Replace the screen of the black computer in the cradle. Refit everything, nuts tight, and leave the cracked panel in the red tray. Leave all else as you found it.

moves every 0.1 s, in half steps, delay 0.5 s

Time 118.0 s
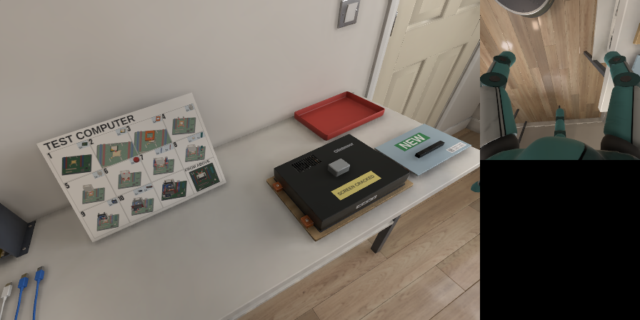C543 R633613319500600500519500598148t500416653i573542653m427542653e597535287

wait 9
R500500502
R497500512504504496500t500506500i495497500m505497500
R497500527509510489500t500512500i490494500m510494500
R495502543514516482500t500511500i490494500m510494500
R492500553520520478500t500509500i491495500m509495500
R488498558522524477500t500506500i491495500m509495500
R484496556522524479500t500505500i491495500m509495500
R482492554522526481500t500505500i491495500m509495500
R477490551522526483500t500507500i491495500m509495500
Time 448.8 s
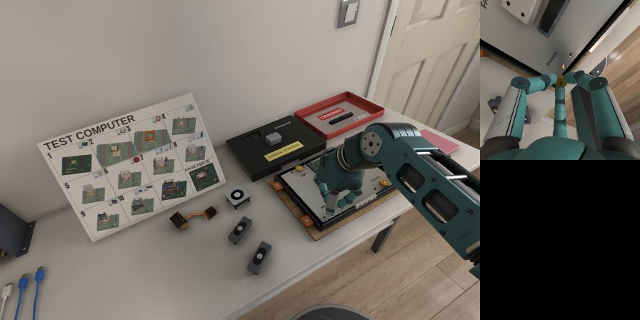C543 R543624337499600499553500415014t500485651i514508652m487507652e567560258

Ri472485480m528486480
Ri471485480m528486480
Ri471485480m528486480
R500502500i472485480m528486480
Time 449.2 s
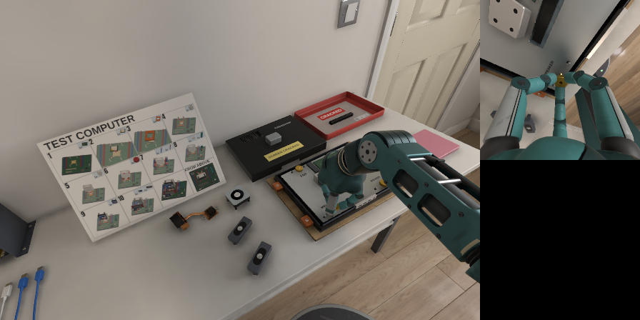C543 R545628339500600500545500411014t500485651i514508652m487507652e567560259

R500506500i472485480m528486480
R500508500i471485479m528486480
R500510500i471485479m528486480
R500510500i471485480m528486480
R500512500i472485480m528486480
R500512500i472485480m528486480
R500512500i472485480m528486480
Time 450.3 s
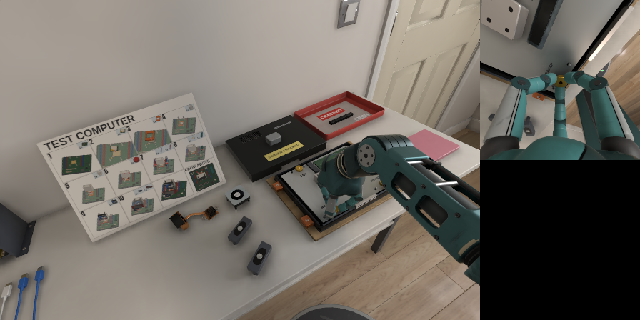C543 R545631339500600500544500410014t500485651i514508652m487507652e567560260

Rt500516492i476488485m523489485
Rt500506497i490495495m510496495
R500500498t500499500i500500501m500500501
Rt500499500i501500500m499500500
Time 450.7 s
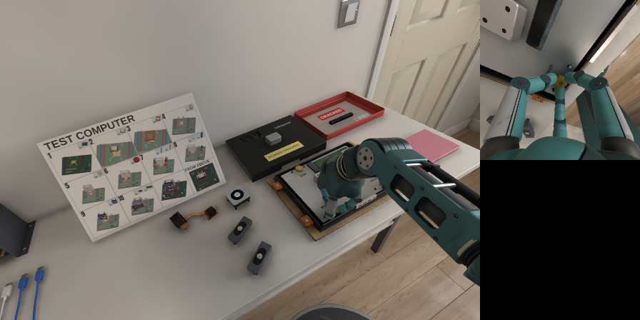C543 R545632339500600500544500410014t500485651i514508652m487507652e567560260

R500500500t500499500i501501500m499501500
R500494500t500499499i501501499m499501499
R500486498
R502480498
R502480500t500499500m498501500
R500488502t500498501
hold
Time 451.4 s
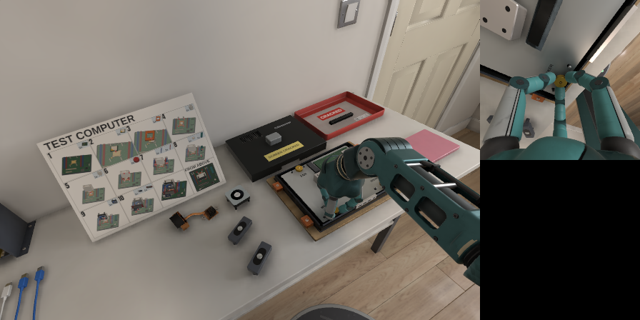C543 R545632339500600500544500410019t500482652i517510653m485508652e567560260

Ri501500501m499501501
R500500500
R500500500500496500500t500501500i499500500m501499500
R500500498500470500500t500507501i496497500m504497500
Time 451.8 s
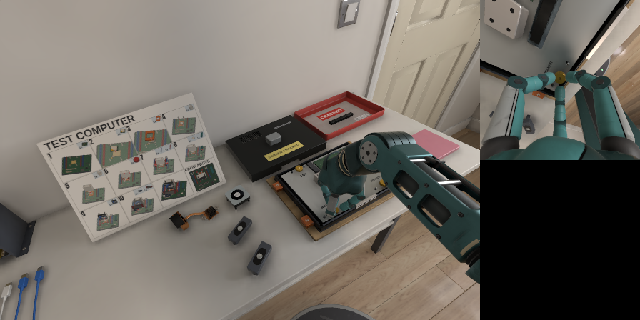C543 R546629338500600500544500410021t500482651i517510652m485509652e567560259

R500502498500440500500t500509501
R500502502500420500500t500505500i496498500m504498500
R500500502500408500500t500503500i495497500m505497500
R502498502500400500500
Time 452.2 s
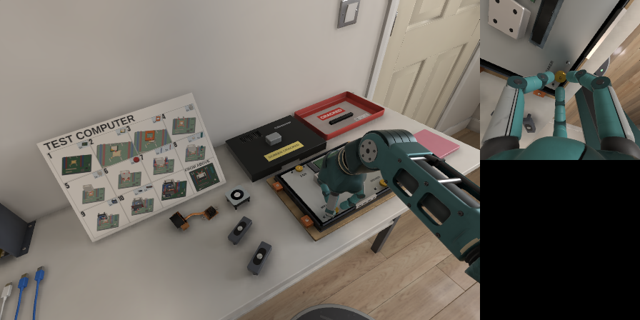C543 R546628339500600500545500411024t500480652i518510653m482510653e567560259

R502500502500398500500t500507497i492496496m508496496
R500500502500398500500t500501500i498499500m502499500
R500500500500398500500
R500500500498398502500
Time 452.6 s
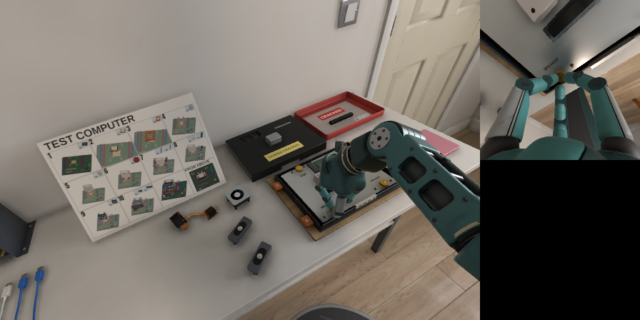C543 R546629338500600500573500432013t500488653i514508653m486508653e564561261

R500500500498398500500t500499500
R500500502498418500500
R500500500498456500500
R500504500
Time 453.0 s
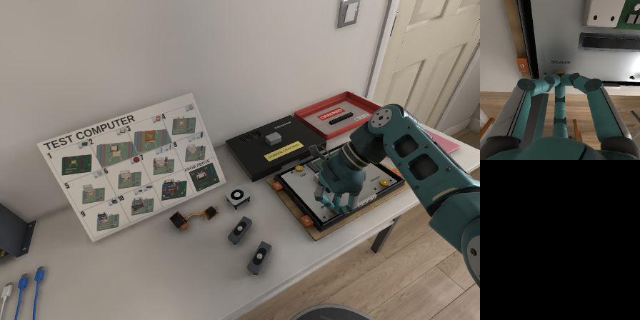C543 R546628338500600501600500507003t500491652i509505652m492505652e563562272

R500514498
R502518500500520500500
R502516500500560500500
R500514500500594500500
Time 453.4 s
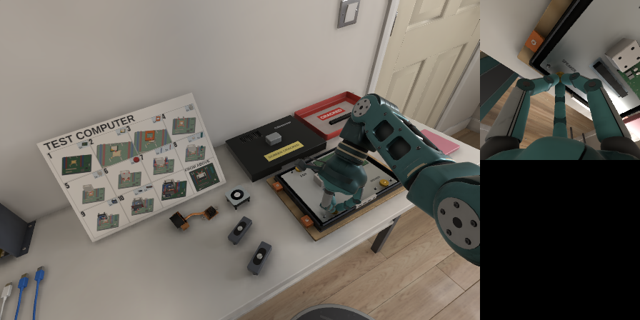C543 R545628339500600500576500565005t500489652i510505653m491505653e563562284

R500514498500606500500m499501501
R500514498500610500500
R500514498500610500500
R500514498500610500500i502501501
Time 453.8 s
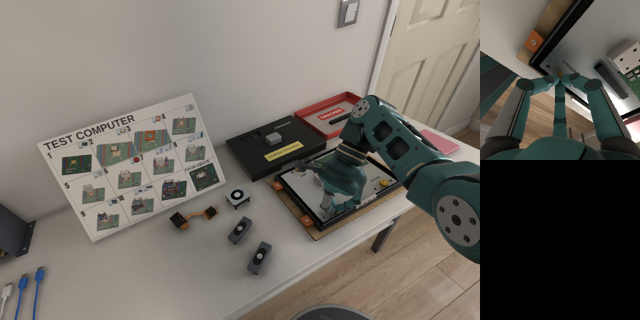C543 R546629339500600500581500559004t500489652i509505652m491505652e563562285

R501514496500610502500i502501502
R499514496500604502500m499501502
R499514496500592500500i503501502
R499514496500582500500
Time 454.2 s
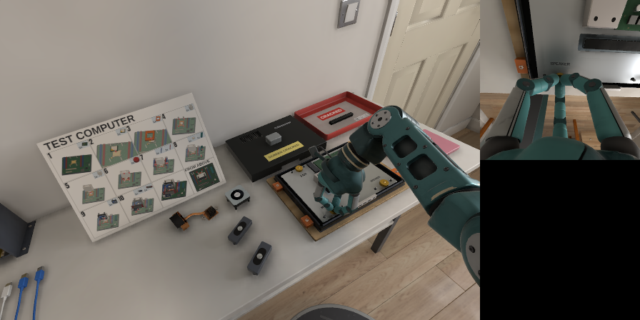C543 R546630339501600500599499488004t500489652i508505652m491505652e563562273

R498506498500558502500m498501502
R498496498500528502500i503502502
R498492498500490500500i503502502
R498494498500452500500
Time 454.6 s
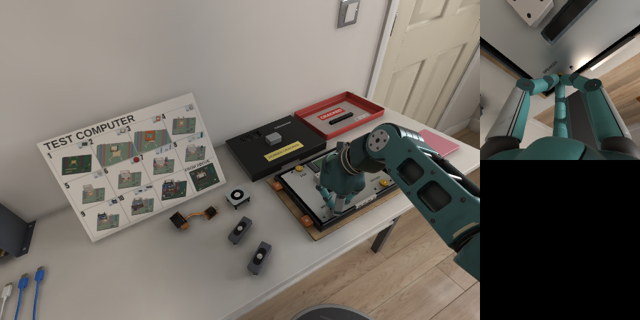C543 R546630339500600500565500424004t500489652i508505652m491505652e564561262

R500498500500428500500i499500499m500500499
R500498502502412500500
R500498502502400500500i498499499
R499500504502394502500
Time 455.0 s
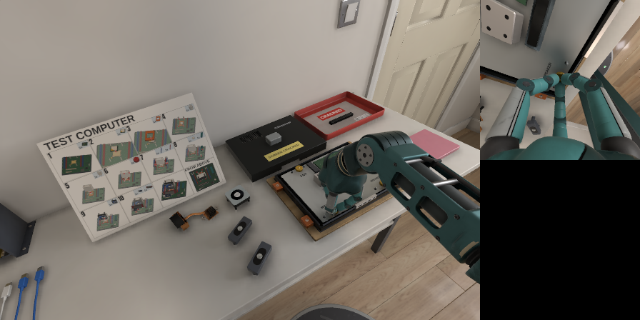C543 R546629338500600499537499407006t500489652i510506653m490506653e567560259

R501500504500392502500
R502500502500392500500
R500500500500392500500
R500500500498392500500
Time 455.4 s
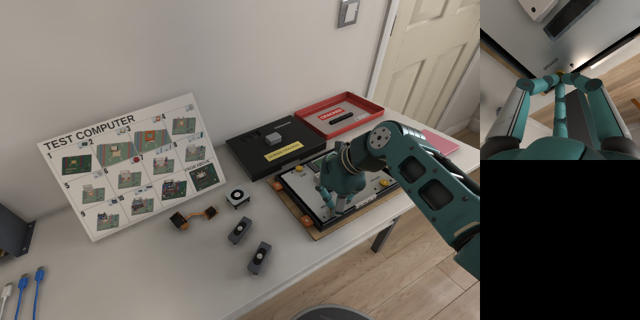C543 R546628338501600500580500440006t500489652i510506653m490506652e564561262

R500500500498398500500
R500510500498432500500
R500520500498478500500
R500516500500534500500
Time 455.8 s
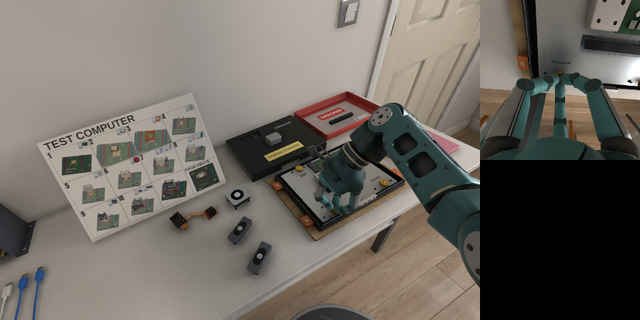C543 R546628339500600501599500514005t500489652i509505652m490506652e563562273

R502514498500580498500m501500501
R502514498498604500500i501501501
R500514498498610500500
R500514498500610500500
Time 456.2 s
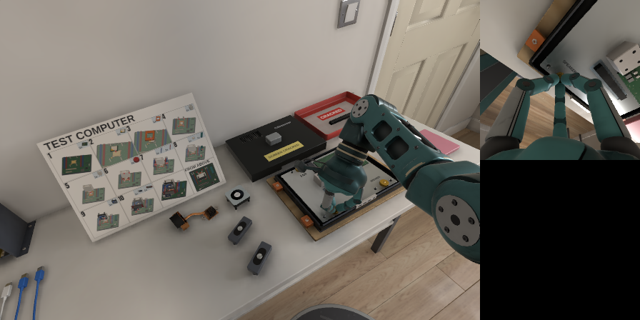C543 R545629339499600500575500567005t500489652i509505652m490506652e563562285

R500514498500610500500i502501502
R500514498500610500500m500500502
R500514498500610500500
R499514496500598500500
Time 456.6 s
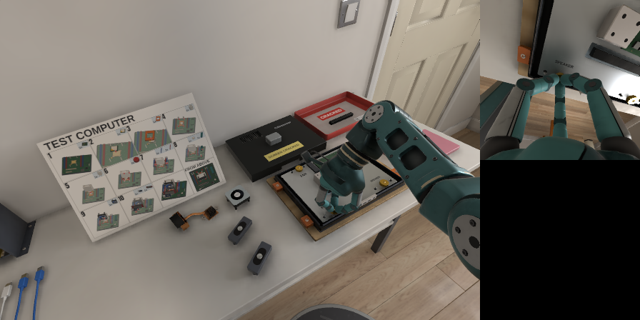C543 R546630339500600500598500518004t500489652i508505652m491505652e563562279

R498514498502586500500i503502502
R498514498502574500500m498501502
R498514500502546502500
hold
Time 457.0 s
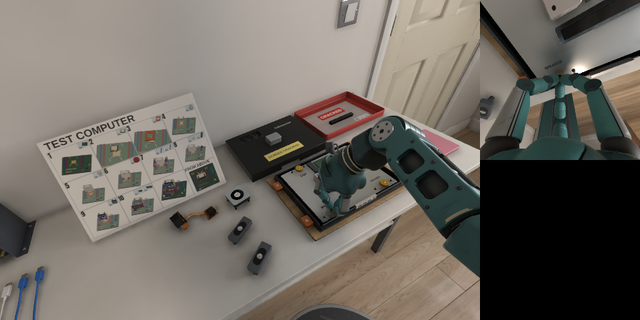C543 R546630339501600500588499452004t500489652i508505652m491505652e563561266

hold
R498512500m497502502
R498504500i504502502
R500494500500496500500
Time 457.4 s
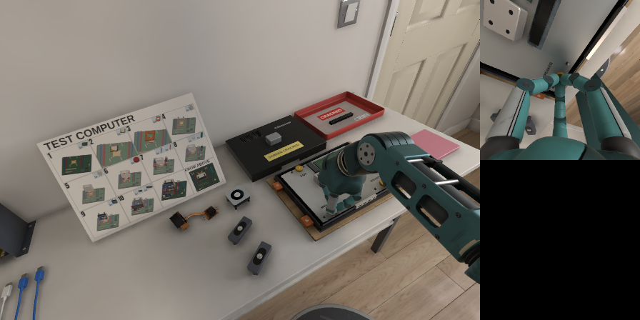C543 R546630338500600500539500408003t500489652i509505652m492505652e567560260

R500492498500470500500m496502502
R500494500500442500500i501501501m498501501
R500498500500420500500i498499499m501500499
R500500502502406502500
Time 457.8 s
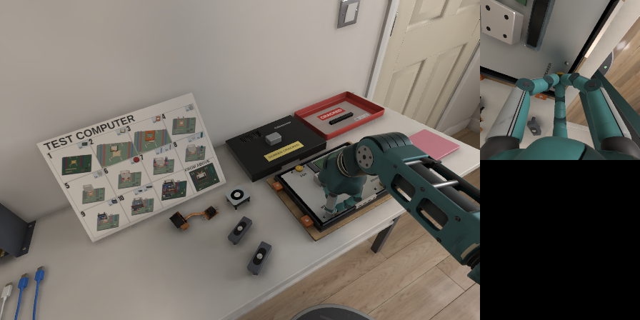C543 R546629338500600500536500407003t500489652i509505652m492505652e567560259

R499500504502396502500
R499498504500394500500
R500500502500392500500
R502500502500392500500
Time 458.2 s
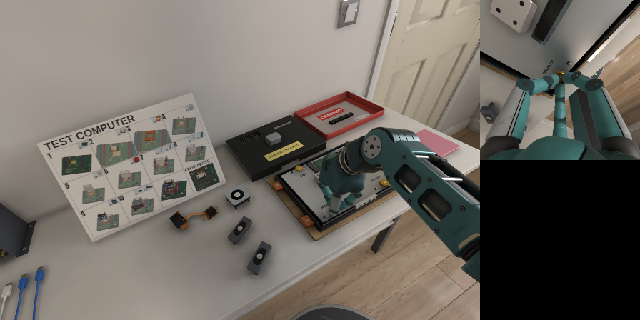C543 R546629338501600499555499416008t500489652i512507654m489506654e566560259

R500500500500392500500
R500500500498394500500
R500504500498410500500
R500514500498448500500
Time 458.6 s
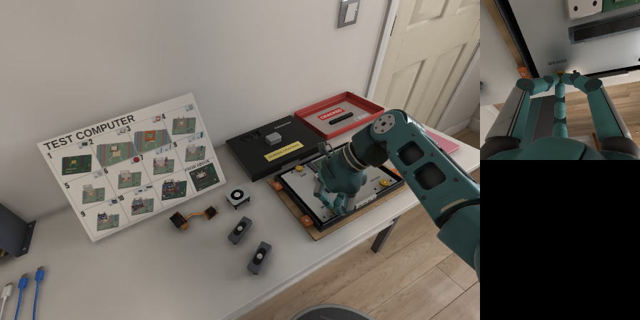C543 R546628338500600500598500483006t500489652i510506653m490506653e563562268

R500520500498500500500
R500514500500554500500
R500512500500592500500
R498512500500608500500i499499500
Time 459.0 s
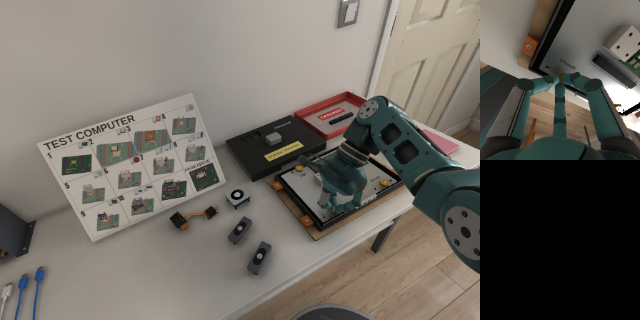C543 R546628339500600501583500556006t500489652i510506653m490506653e563562281

R498512500500610500500
R498512498500610502500m499501502
R498512498500610502500
R498512498500610500500i498499499
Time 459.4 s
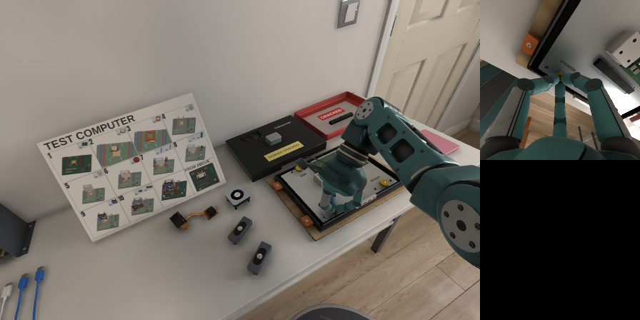C543 R546630339500600500588500547005t500489652i510506653m491505651e563562283

R498512498500606500500m499501503
R498512498502594500500
R498512498502584500500m498501503
R498506500502564500500
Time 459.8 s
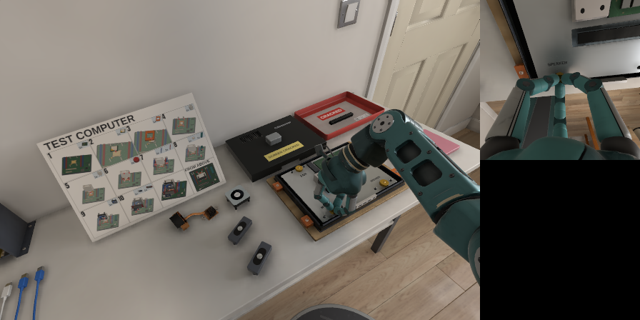C543 R546630339500600500596500472005t500489652i510506653m491505651e563562271

R500496502502532500500m496502503
R500492502502494500500i497498498
R500494500500456500500
R500496500500430500500i499500500m500500499
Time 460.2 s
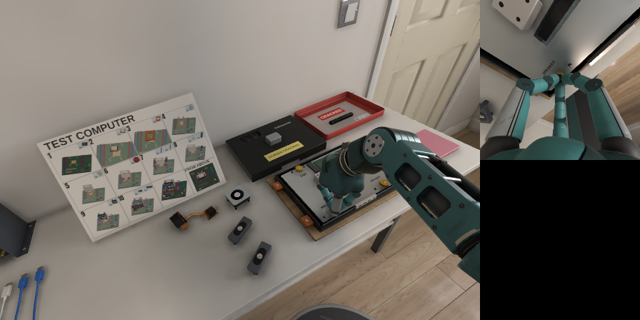C543 R546630338501600499555499416005t500489652i511506653m492504651e565560261

R500498502502412502500i501501501
R500498502502400502500
R499498504502394500500m501500499
R499500504500392500500
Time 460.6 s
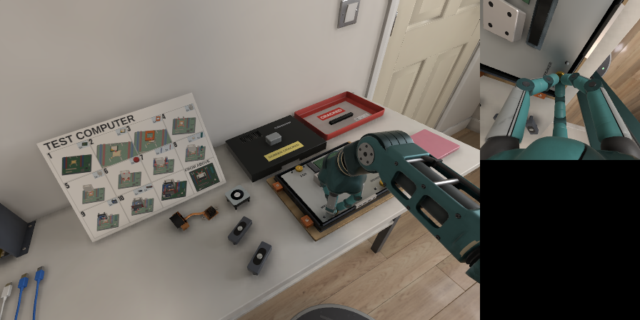C543 R546629338500600499544499410005t500489652i508505652m489506654e567560259

R500500502500392500500
R502500500500394500500
R500500500498394500500
R500502500498396500500
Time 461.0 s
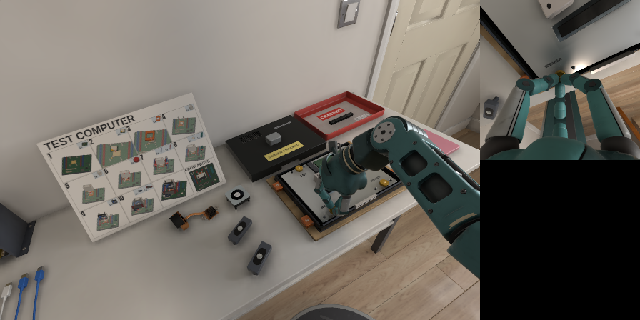C543 R546628338500600500589500455005t500489652i509505652m490506653e564561264

R500510500498428500500
R500518500
R500516500498528500500
R500514498500576500500
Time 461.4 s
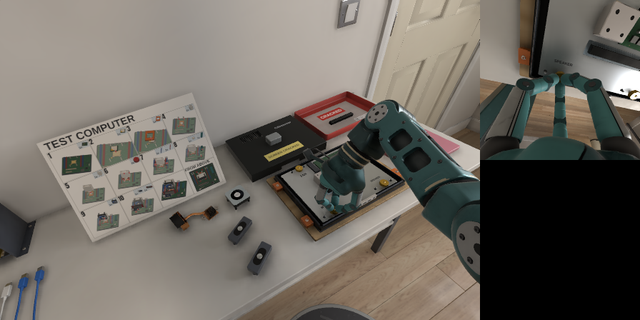C543 R546628339500600501595500531005t500489652i509505652m491505652e563562276

R500514498500604500500
R501514496498610500500i502501502m499500502
R501512496498610500500
R501514496500610500500
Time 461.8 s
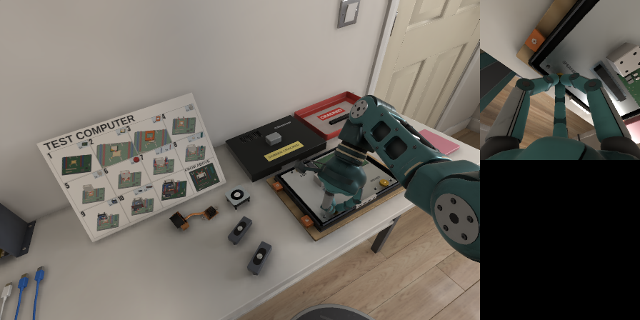C543 R545630339500600500576500565004t500489652i508505652m491505652e563562285

R499514496500610500500
R499514496500610502500i503502502
R499514496500600502500
R499514496500588500500m498501502
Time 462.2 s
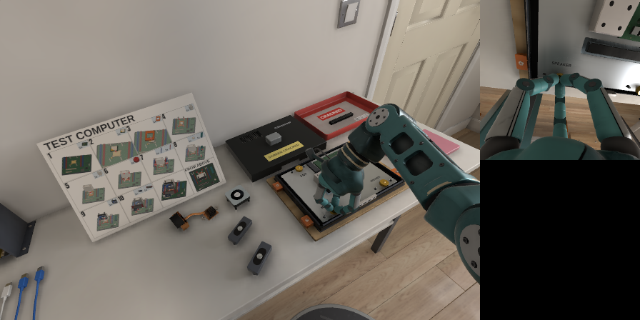C543 R546630339500600500599500510004t500489652i508505651m491505651e563562276

R497514497500576500500
R497514497502548502500m498501503
Ri504502503
Rm497502503
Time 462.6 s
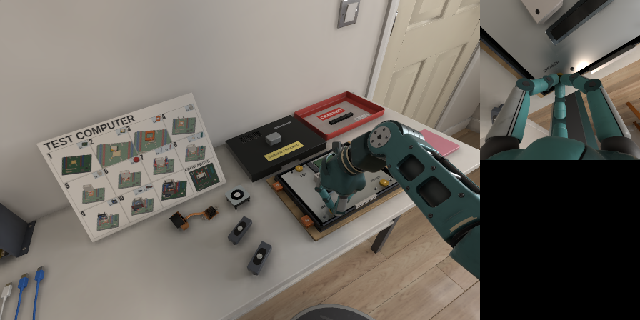C543 R546630339500600500572500431004t500489652i508505652m491505652e564561263

R498514500
R498512500m496503502
R498502500
R498492500500496500500m495503503
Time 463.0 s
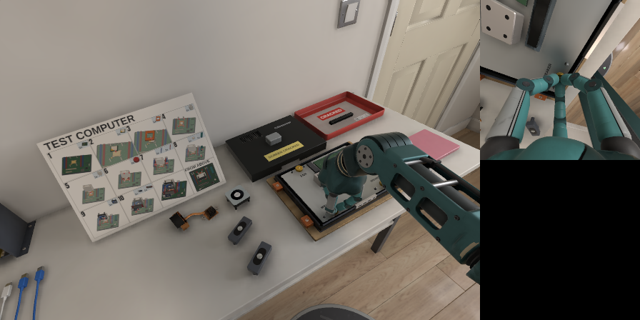C543 R546630339500600500537500407004t500489652i509505652m492504652e567560260

R498492498500470500500
R500494498500442500500i501501500m499500500
R500498500500420502500i498499498m502499498
R500500502500406502500
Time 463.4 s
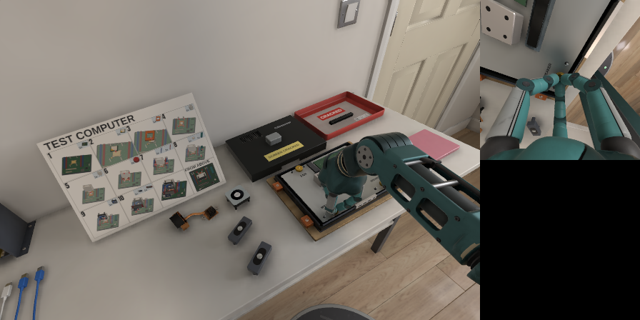C543 R546630339500600500536500407004t500489652i509505652m492504652e567560259

R499500504502396500500
R499500504502392500500
R501500504500394500500
R502500502500394500500
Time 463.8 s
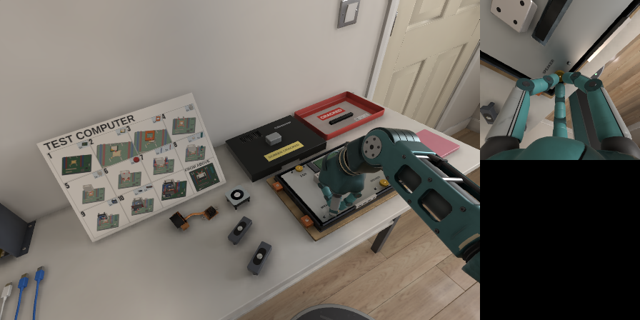C543 R546628338501600499561499421009t500489652i512507654m489507654e566560259

R500500500498392500500
R500500498498392500500
R500504500498410500500
R500514500498450500500
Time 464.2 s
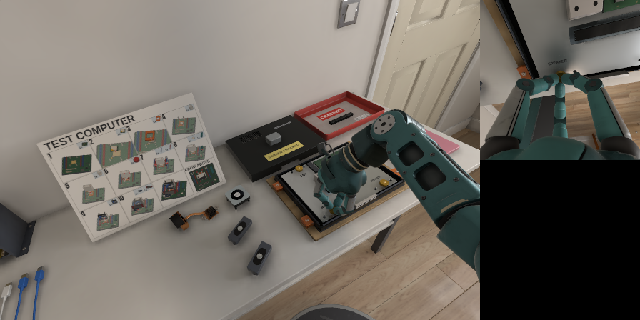C543 R545628338500600501599500483006t500489652i510506653m490506653e563562268

R500518500498500500500
R500514500500554500500
R500514498500592500500
R500512498500606500500i500500501m500500501
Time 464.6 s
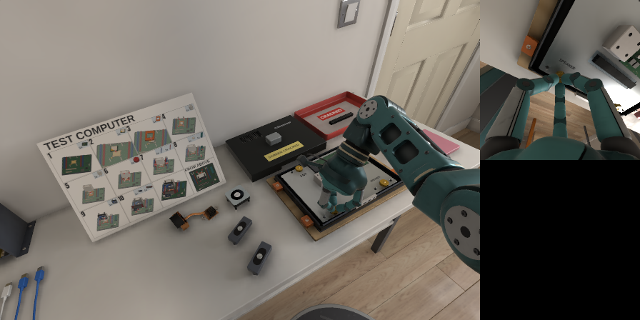C543 R546628338500600501587499549006t500489652i510506652m490506653e563562281

R500512498498610500500
R500512498500610502500
R499512496500610502500
R499512496500610500500m501500501
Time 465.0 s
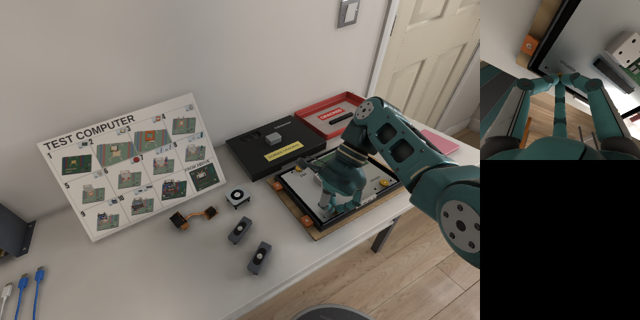C543 R546630339500600500584500554005t500489652i509505652m490506652e563562283

R499514496500606500500
R499514496500594500500
R499514496500584502500i501500501
R498506498502562502500
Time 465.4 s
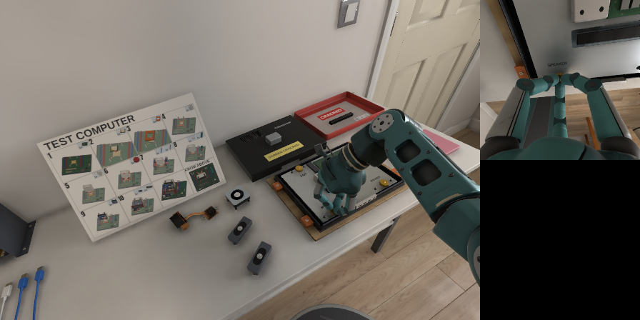C543 R546630339500600500596500472005t500489652i509505652m490506652e563562271

R498496498502532500500m500500502
R498490500500494500500i501501502
R498492500500456500500i501500501
R500496500502430502500i500500499m500500499
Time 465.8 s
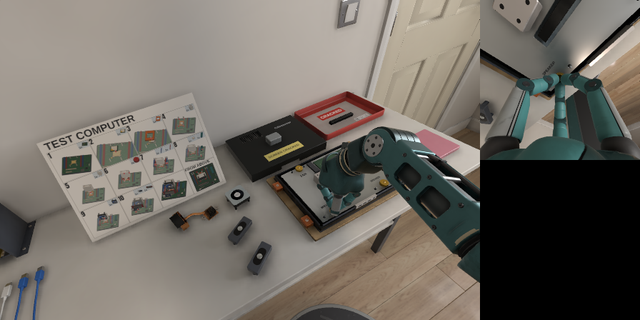C543 R546630339501600499561499420005t500489652i509505652m491505652e565560261

R500498500502414502500
R499498504502400500500
R499500504502394500500
R499500504500392500500
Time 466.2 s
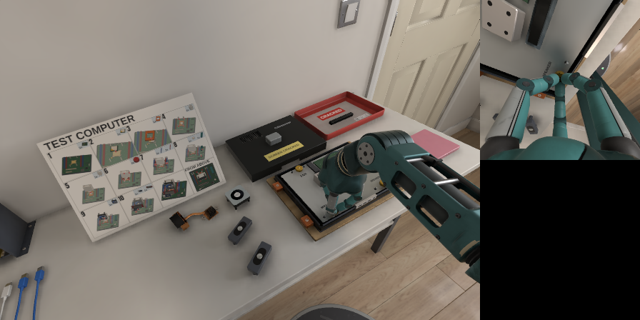C543 R546629338501600499544499410006t500489652i510506654m491505654e567560259

R500500502498392500500
R502500500498392500500
R502500500500394500500
R500500500500396500500
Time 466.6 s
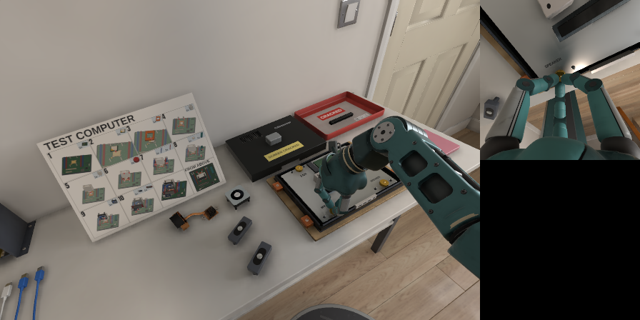C543 R546628338500600500589500455005t500489652i510506652m491505653e564561264

R500510500498428500500
R500520500498472500500
R500518500498530500500
R500514500500576500500
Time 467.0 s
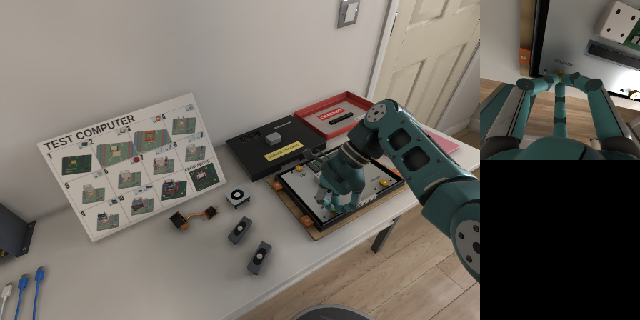C543 R546628338500600501595500531005t500489652i510506652m491505653e563562277

R500512500500602500500i500500501
R500512500500610500500
R500512498500610500500m499501501
R500512498500610502500
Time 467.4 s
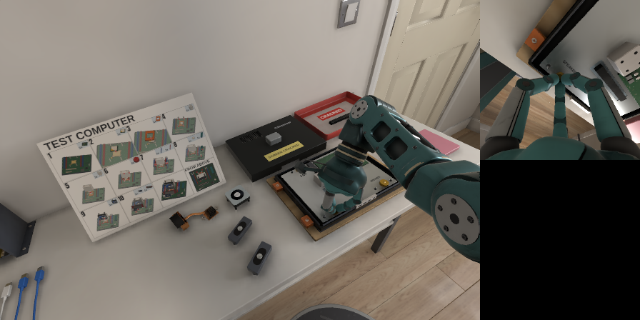C543 R546630339500600500576500565005t500489652i510506652m491505652e563562285

R498512498500610502500
R499512496500610500500i500500502m499500502
R499512496500600500500
R499514496500588500500
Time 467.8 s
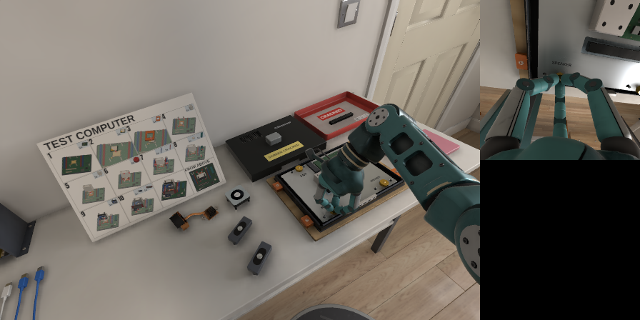C543 R546630339501600500600499500005t500489652i509505652m491505652e563562276

R498514498500576502500i501501501
R497514497502548502500
hold
hold
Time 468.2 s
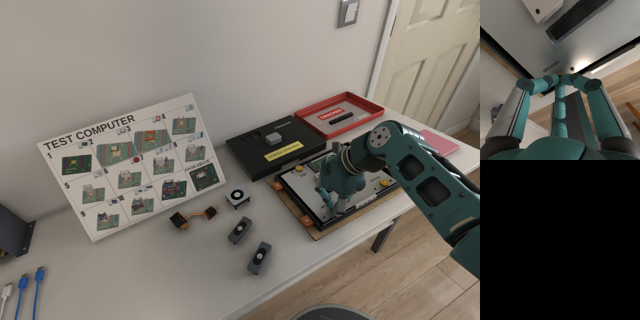C543 R546630339501600500578499438005t500489652i509505652m491505652e564561263

hold
R498502500i502501501m498501501
R498492500500498502500
R498490500500470500500
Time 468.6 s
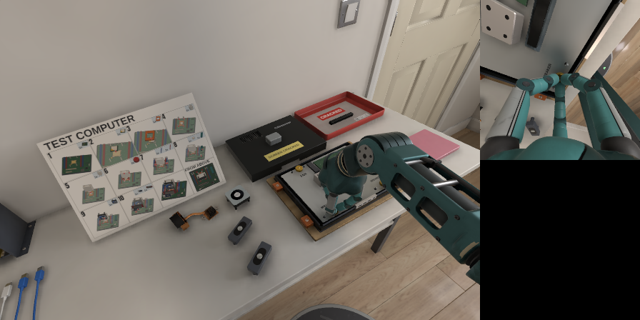C543 R546630339500600500537500407004t500489652i509505652m491505652e567560260

R500494498500440500500i501500500
R500498500500420500500i499500499m501500499
R500498502500408502500
R499498504502398502500
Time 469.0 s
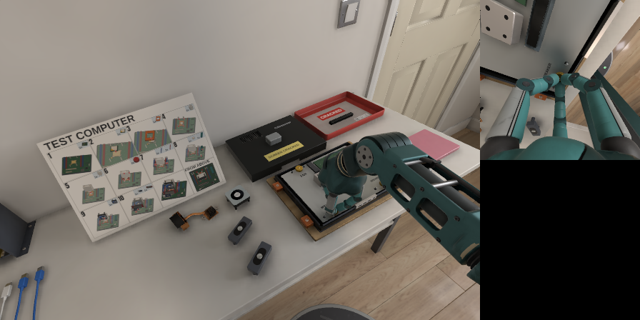C543 R546630339500600500537500407004t500489652i509505653m491505652e567560259

R499500504502394502500
R500500502500392500500
R502500502500392500500
R502500500500392500500
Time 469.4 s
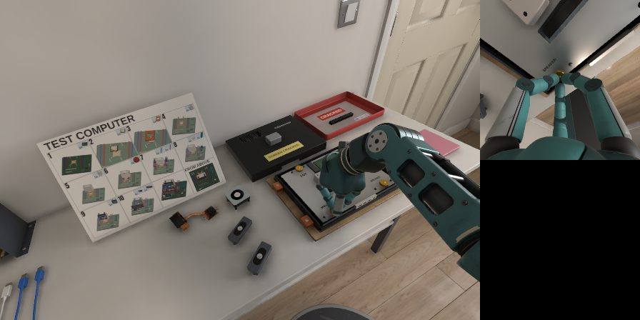C543 R546629338501600499567499426006t500489652i510506653m490506653e565560261

R500500500498392500500
R500504500498410500500
R500516500498450500500
R500522500498500500500
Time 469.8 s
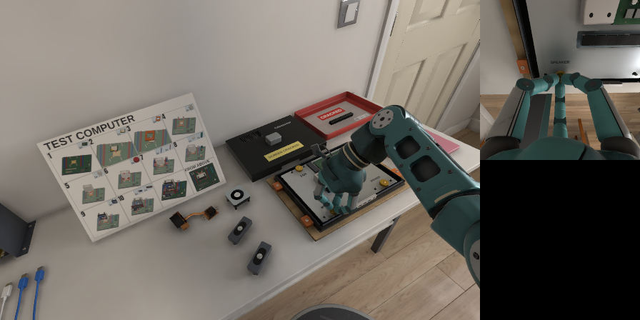C543 R545628338500600500600500502005t500489652i509505652m491505652e563562271

R500514500500554498500
R500512498500592498500m500500501
R500512498500608500500i502501501m498501501
R500512498500610502500t500505498i496498498m504498498
